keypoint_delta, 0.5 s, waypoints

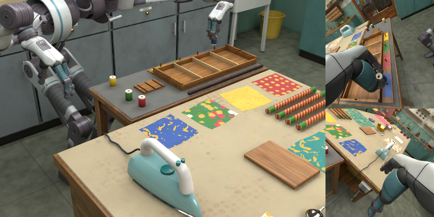R -355 620 1189, 0 100 0, 80 0 -60, 119, tips 21 -14 152, 30 130 154, 6 130 155. L 260 716 1929, -3 100 3, 53 -1 85, 18, tips 22 -37 153, 30 -76 154, 6 -76 155. Base. Camera 808, 0 51 86, 100 0 0

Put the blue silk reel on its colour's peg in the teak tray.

R500500500 L503504502493500487509500513t499492499i500503499m500505498
